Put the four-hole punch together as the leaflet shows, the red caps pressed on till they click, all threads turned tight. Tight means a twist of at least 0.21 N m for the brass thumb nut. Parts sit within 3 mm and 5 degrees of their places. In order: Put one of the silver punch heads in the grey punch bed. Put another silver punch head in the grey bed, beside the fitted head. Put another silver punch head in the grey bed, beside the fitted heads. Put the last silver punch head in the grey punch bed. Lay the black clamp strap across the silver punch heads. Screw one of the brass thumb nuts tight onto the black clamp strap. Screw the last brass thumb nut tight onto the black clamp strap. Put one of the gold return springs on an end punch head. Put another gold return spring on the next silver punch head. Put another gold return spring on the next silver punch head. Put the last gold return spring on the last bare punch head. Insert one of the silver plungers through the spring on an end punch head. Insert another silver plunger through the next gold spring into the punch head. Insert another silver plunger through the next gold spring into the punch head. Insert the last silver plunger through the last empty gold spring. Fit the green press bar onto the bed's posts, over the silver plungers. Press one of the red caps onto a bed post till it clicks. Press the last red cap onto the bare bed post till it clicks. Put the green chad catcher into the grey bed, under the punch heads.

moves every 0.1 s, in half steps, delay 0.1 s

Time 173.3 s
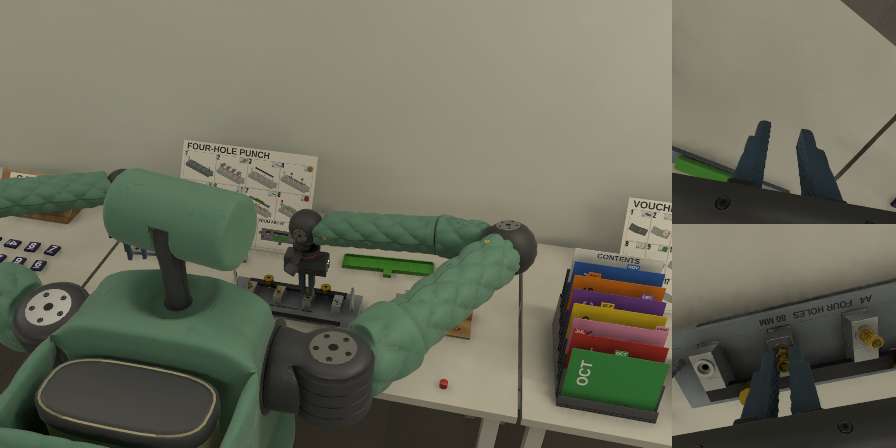C536 R486806593500600501402500522011e596723535 L376785602501600500401501487025e269709536

R505498496
hold
hold
hold
R502500499
R502502499502500499500
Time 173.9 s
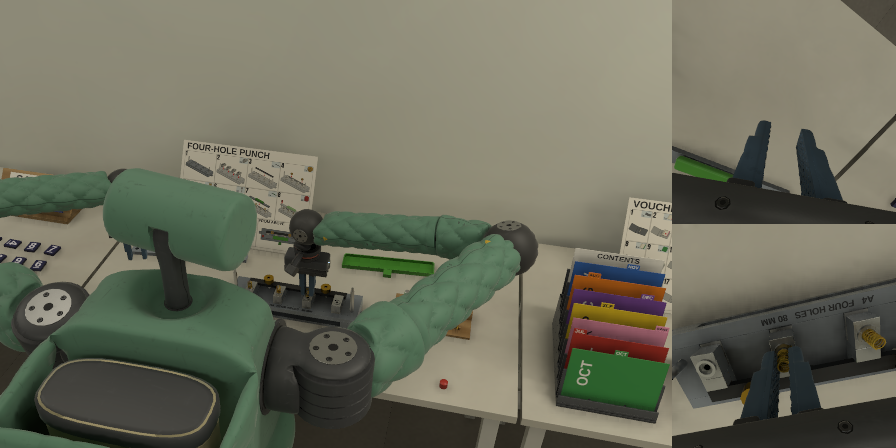C536 R487806593500600501402500522011e596723535 L376785602501600500401501487025e269709536

R502504499
R502506499
hold
hold
R502498496
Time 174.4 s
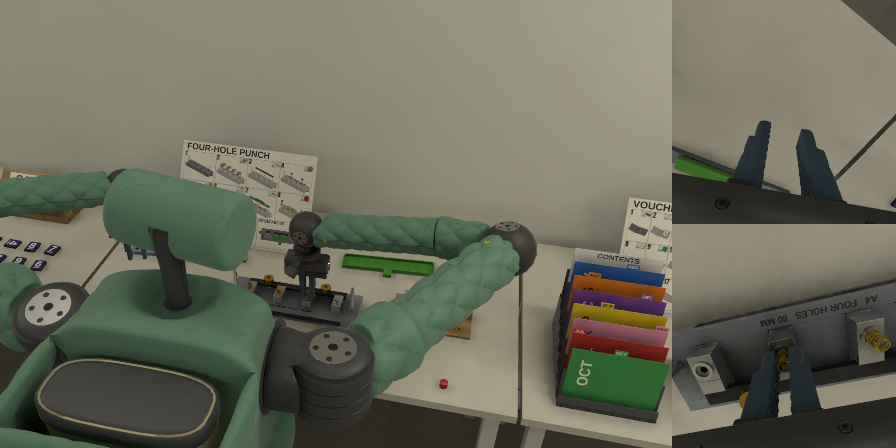C536 R487808593500600501402500522011e596724535 L376785602501600500401501487025e269709536

hold
hold
R502498499500500500510
hold
hold
hold
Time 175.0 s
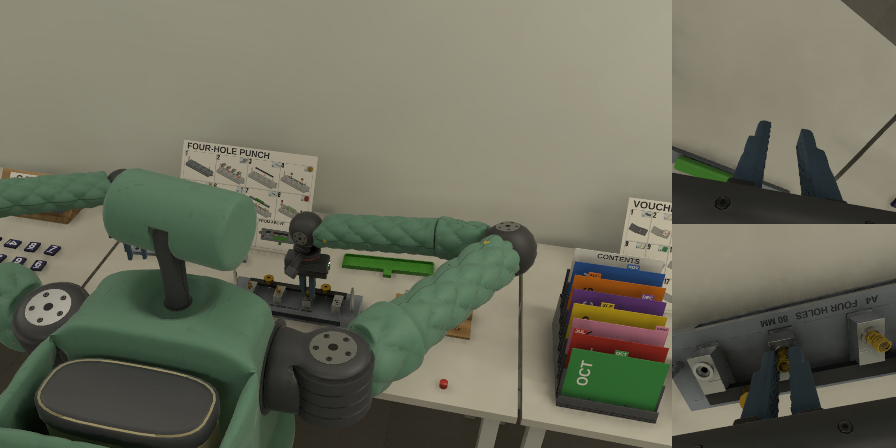C536 R487808593500600501402500522012e596724535 L376785602501600500401501487025e269709536

hold
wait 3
R503474497
R507446496500500500503
R522422495
R542414494500504500500
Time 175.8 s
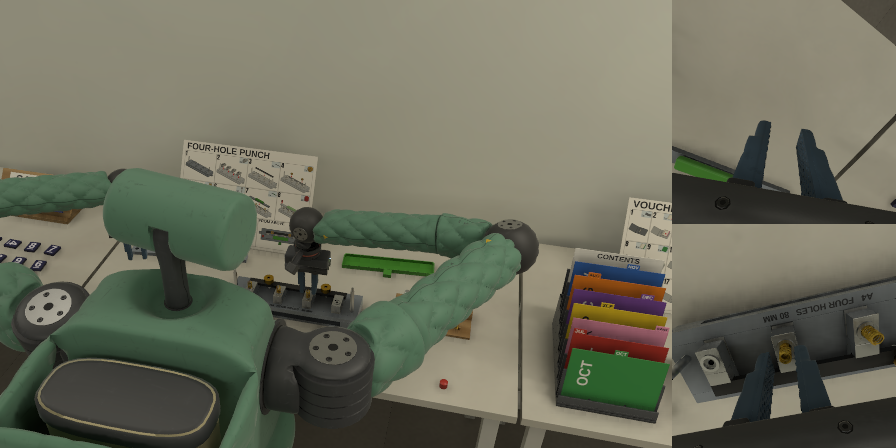C536 R487803593501600501402500522021e597721534 L376785602501600500401501487025e269709536

R571428488500516500500e544464456 Le506500510
R595452486500532500500e556476440
R615480485500552500500e562496425 Le507502512
R626504483498566501500e564508418
R632522480498574501500e560518410 Le504510507
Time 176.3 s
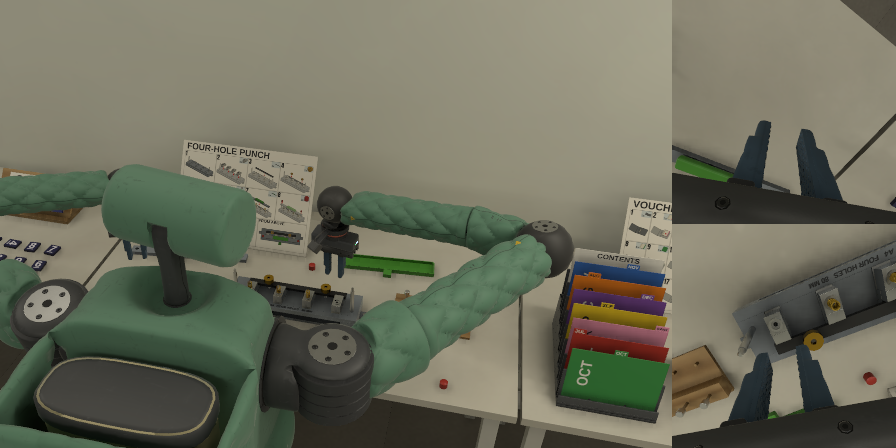C536 R508787590501600502410500544024e611713519 L376785602501600500401501487025e270708537

R631522482500580500500e556512414
R625532481499580498500e545522420
R626530483500582500500e539516423
R625532481500582500500
R625530481500580500500
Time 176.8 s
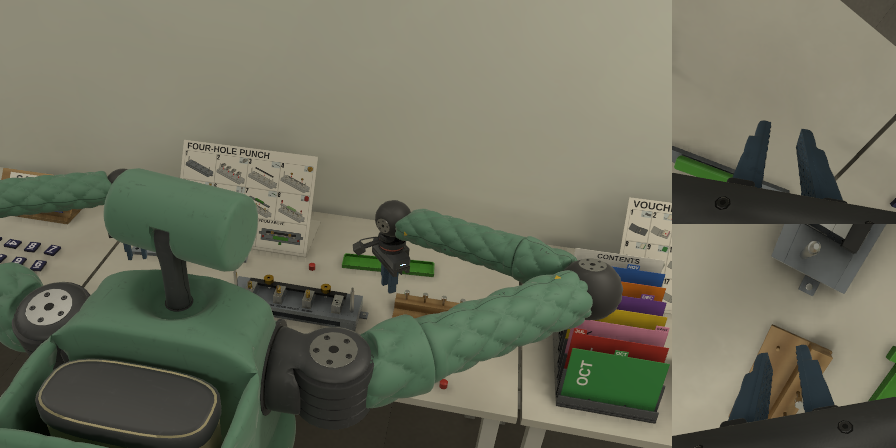C536 R543795585501600500464500593024e626717493 L376785602501600500401501487025e269709536

R628532481500578500500
R628536481500576500500e521512435
R615536485500564500500e516508447
R598536486502550499500e511512460
R563534489502530499500e505514481
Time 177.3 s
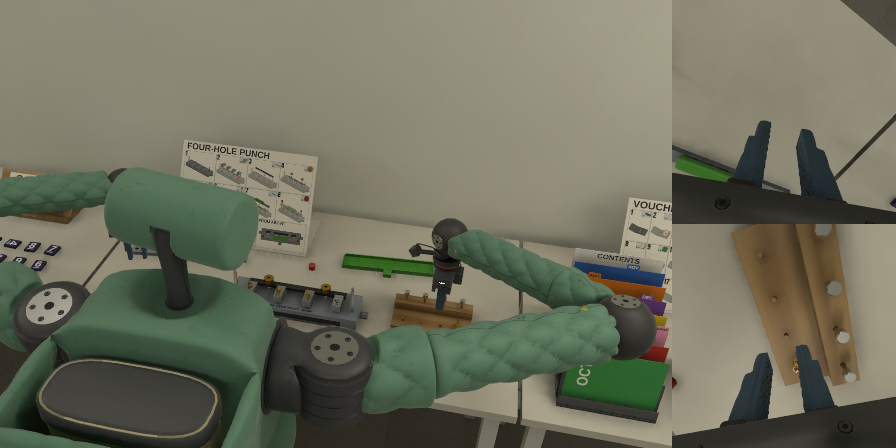C536 R576805580500600499533501594024e633720471 L376785602501600500401501487025e269709536

R533528493502514499500
R512516498
hold
R499496498500500500500
R497496497
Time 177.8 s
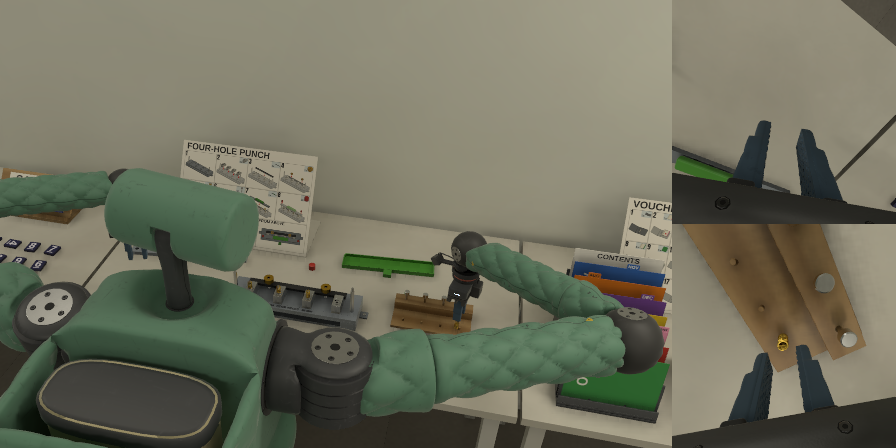C536 R585812579500600500546500589024e634722467 L376785602500600500401500487025e269709536

R499500498
R497516500
R496534498
R497542497
R500536497
R499520498
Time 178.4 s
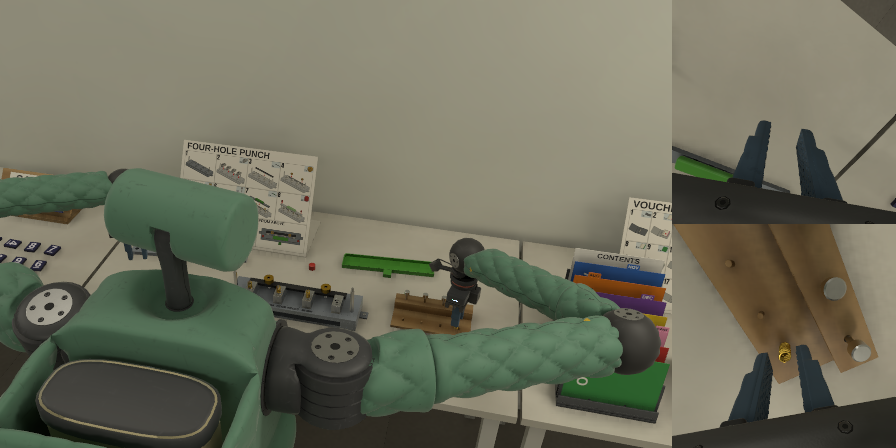C536 R585818579500600500547500589024e634724468 L376785602500600500401500487025e269709536

hold
hold
hold
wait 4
R499496498500500500476
hold
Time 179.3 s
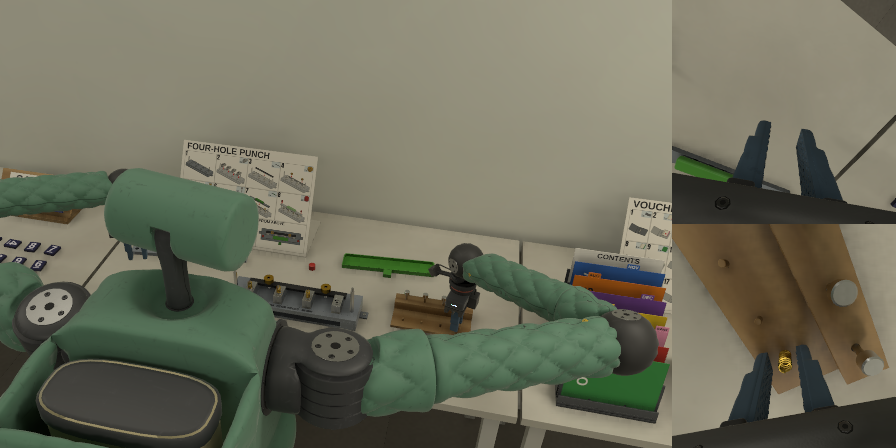C536 R585821579500600500547500589024e634725469 L376785602500600500401500487025e269709536

hold
hold
hold
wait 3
R500478497
R496460498500498500500
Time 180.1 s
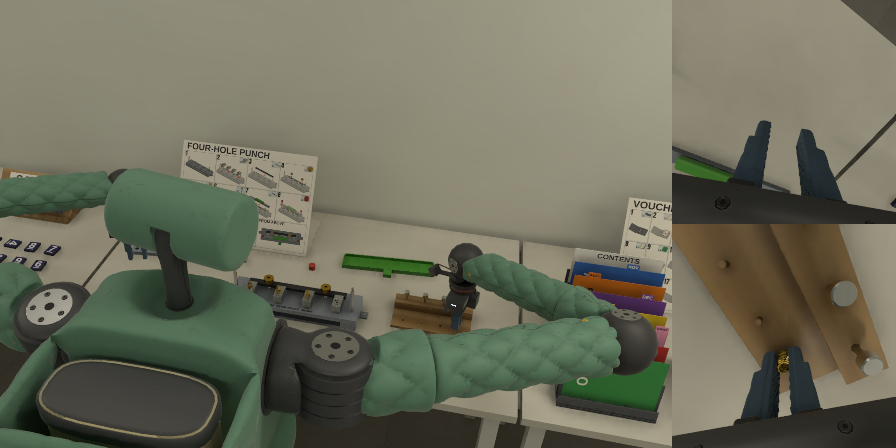C536 R585821579500600500547500589010e634725469 L376785602500600500401500487025e269709536

R476458496500492500500
R451468494500482500500e493492526
R420474494500466500500e489492543
R394478492500452500500e485496554
R382482490500440500500e480502564
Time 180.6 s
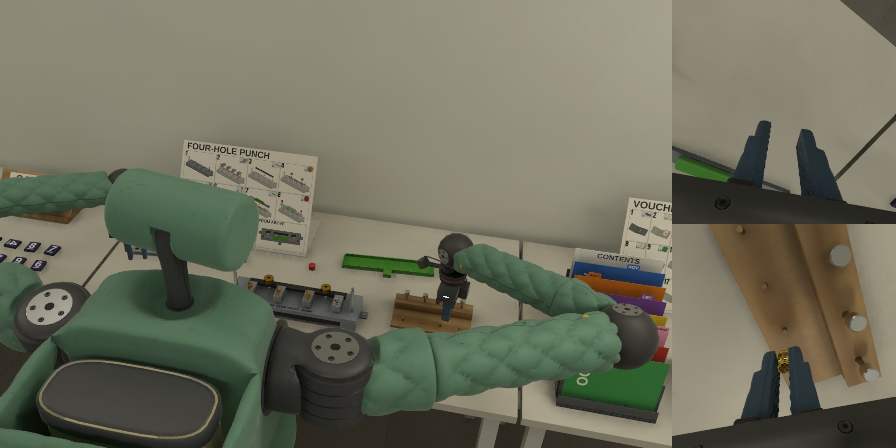C536 R575812578500600500533500594010e633722471 L376785602500600500401500487025e269709536

R373484489500432500500e477500572
R372488487500428500500e468500584
R372488490500424500500
R374488493500424500500
R376486495498426501500
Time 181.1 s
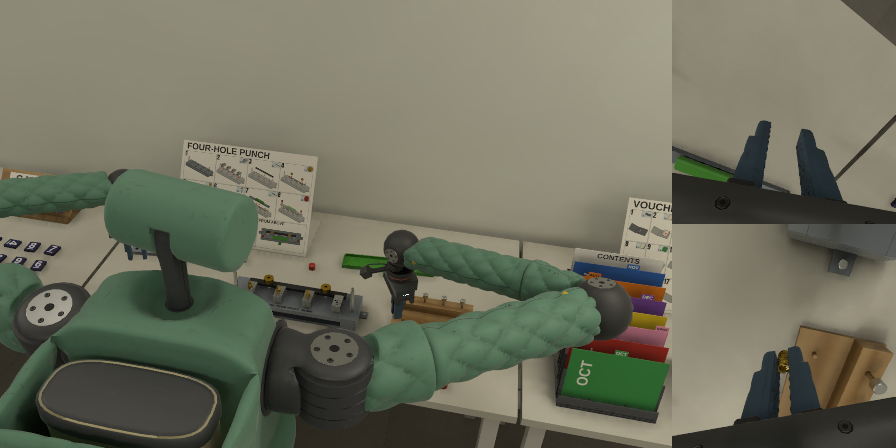C536 R541809576501600500470500595010e627722489 L376785602500600500401500487025e269709536

R379484499498432501500e446500597
R386482507501438502500e440496597
R412482516501452502500e449496579
R441482526500464500500e455498564
R469482541500470500500e463496549 Le505502509
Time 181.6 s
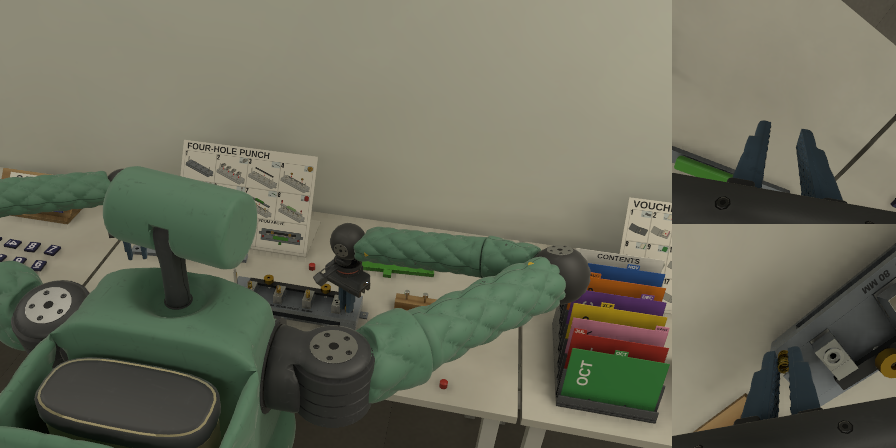C536 R510806578501600500421500562010e615721513 L376785602501600500401501487025e269709536

R486488548501476502500e471496537
R497508534501486502500e479510525
R501516517501494502500e487508516
R503516503e492512509
hold
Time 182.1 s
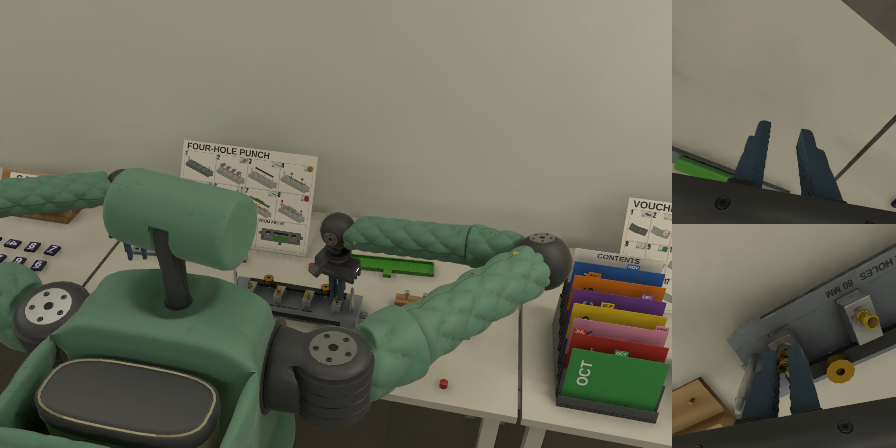C536 R506806588500600500412500547010e609720520 L376785602500600500401500487025e269709536

hold
hold
hold
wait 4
R503500497
R503502497502500499500
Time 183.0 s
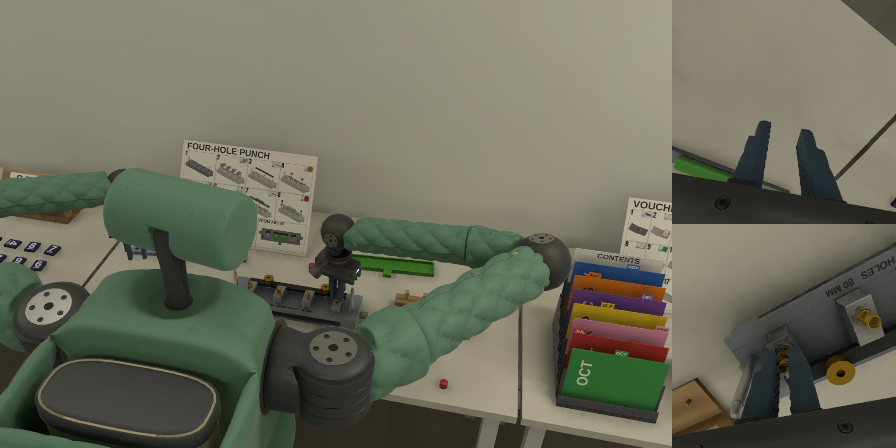C536 R506806588500600501411500547010e609721521 L376785602501600500401501487025e269709536

R500506497
R500506497
R502504499
hold
hold
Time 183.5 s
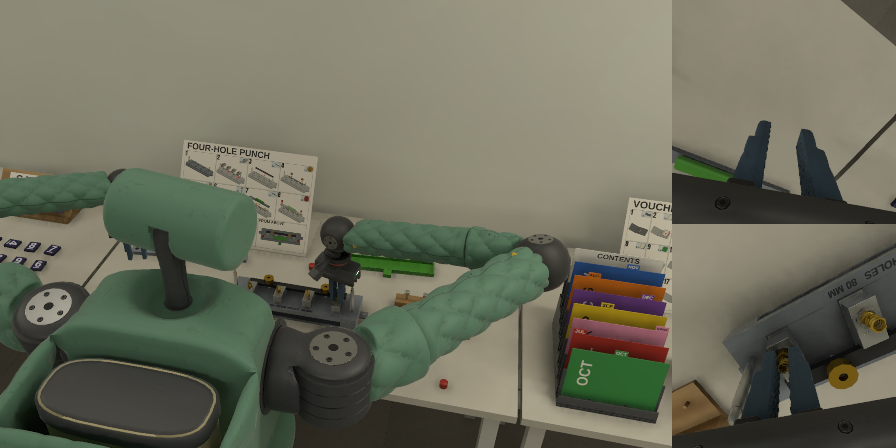C536 R506808588500600501411500547010e609721521 L376785602501600500401501487025e269709536

R502500499500500500510
hold
hold
hold
hold
hold
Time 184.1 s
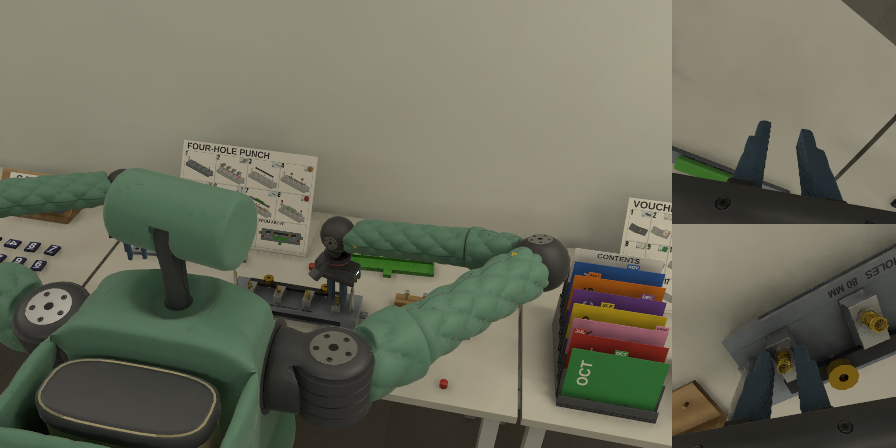C536 R506808588500600501411500547020e609721521 L376785602501600500401501487025e269709536

R500476497
R502452499500500500508
R503426500
R505410503
R509414508500498500500
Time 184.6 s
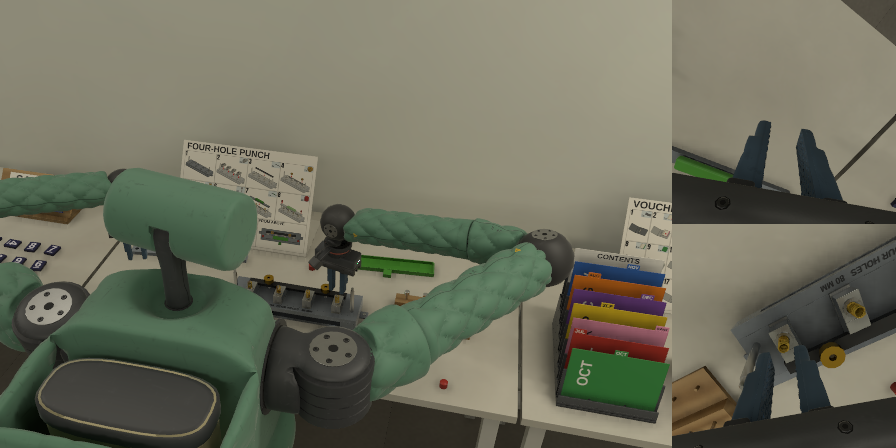C536 R506797589500600501411500546028e609718520 L376785602501600500401501487025e269709536

R512432514e497468503
R519464523500496500500
R527496529500494500500
R548522530500492500500
R571532529500488500500
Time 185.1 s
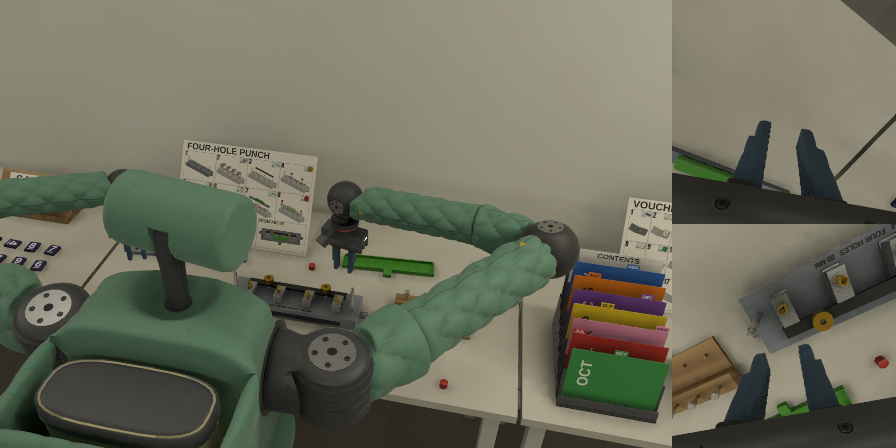C536 R511786595501600501410500543028e611711519 L376785602501600500401501487025e269709536

R595534523500484500500
R607530515500482500500e531516459
R613528510500482500500e532512455
R610526507500482500500e528510456
R600528505500486500500
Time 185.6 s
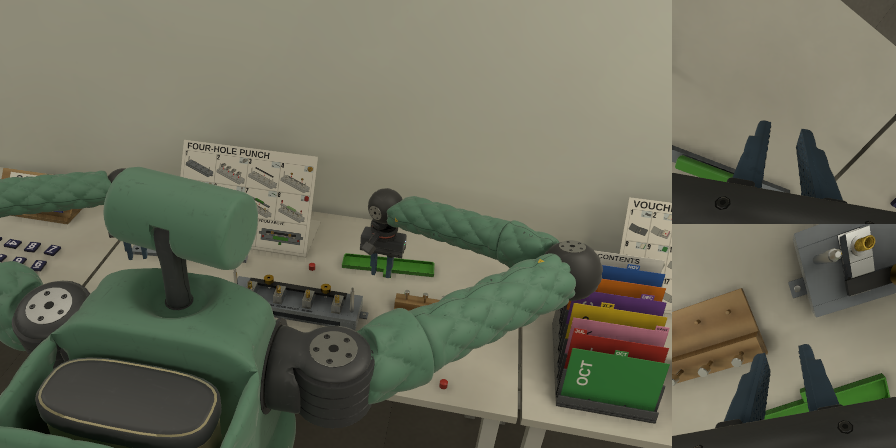C536 R538796600500600500404500529028e618715507 L376785602501600500401501487025e269709536

R582528504500490500500
R554530502
R524528501500498500500
R509516498
R503504497
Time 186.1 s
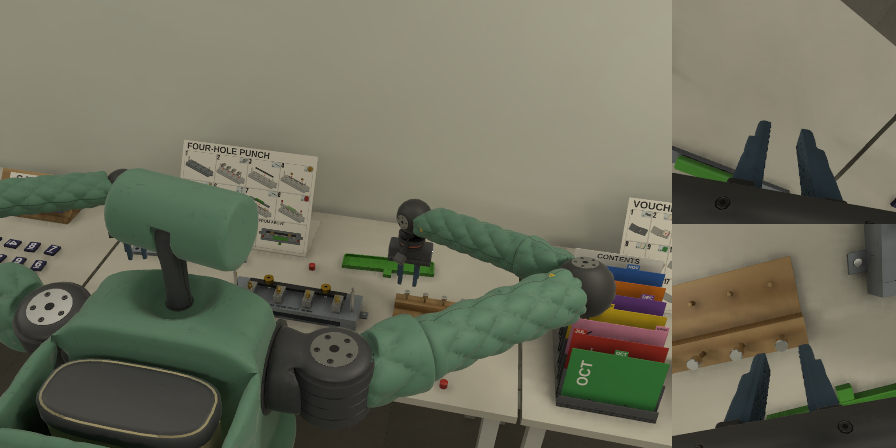C536 R553804601499600500402500522028e623718499 L376785602500600500401501487025e269709536

hold
hold
hold
hold
R502516499
R502534499
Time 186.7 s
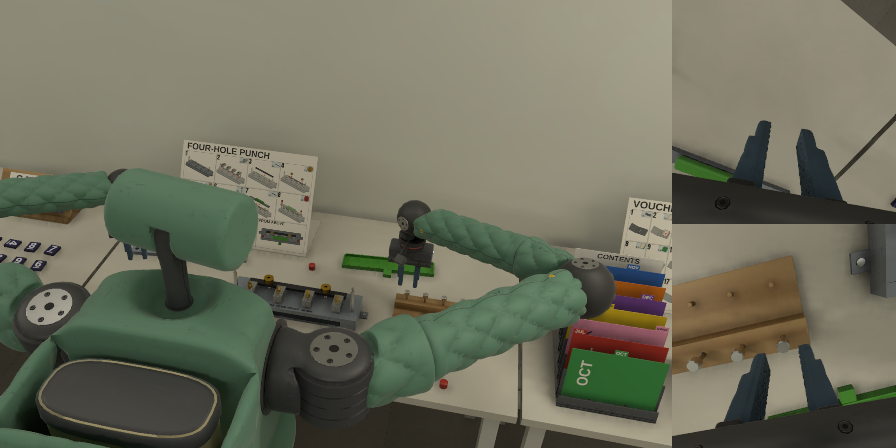C536 R554804601500600500403500522028e623719498 L376785602501600500401501487025e269709536

R503540497
R502536496
R500522497
hold
hold
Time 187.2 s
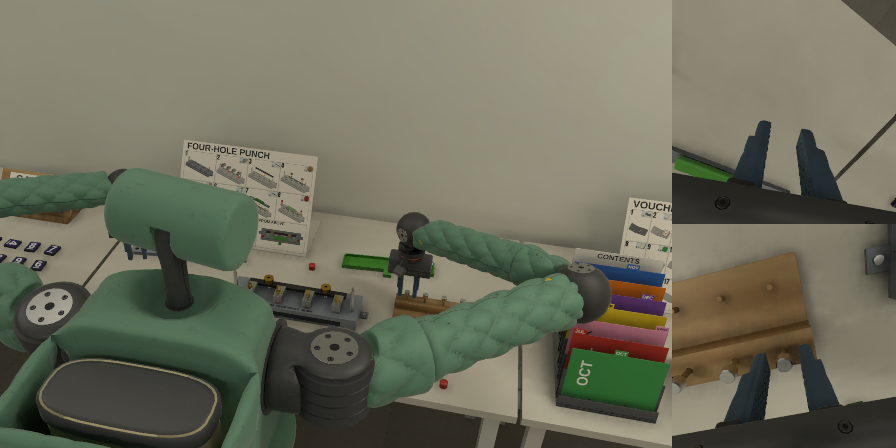C536 R554813601500600500403500522028e622723499 L376785602500600500401501487025e269709536

hold
hold
R500498497500498500472
hold
hold
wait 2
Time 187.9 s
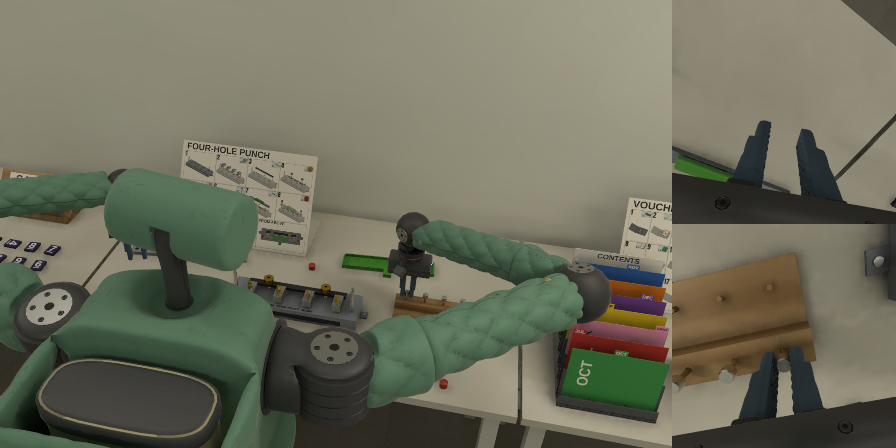C536 R554813600500600500402500521013e622723499 L376785602501600500401501487025e269709536

hold
R502474499e496486508
R502450499
R496442498
R485448497
R457456499
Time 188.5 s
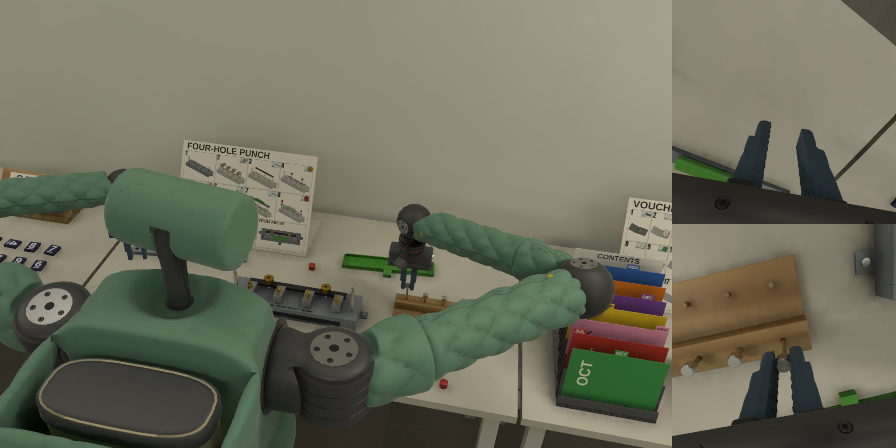C536 R553805600500600500402500521013e623719499 L376785602501600500401501487025e269709536

R428468498
R398476497e460492567
R381480498
R370480497
R372482497
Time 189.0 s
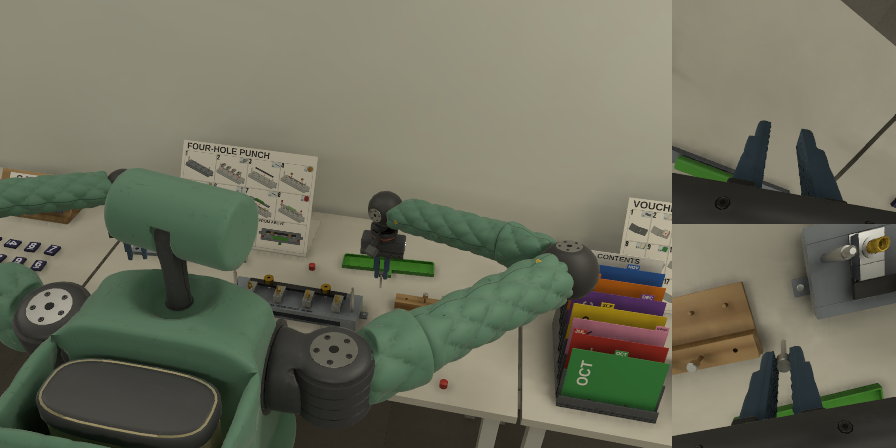C536 R532797601500600500402500521013e616715510 L376785602500600500401500487025e269709536

R374484496e434500584
R374484496e429498583
R375484498e425502581
R372484497501500502500e418506582
R372486497e412504579
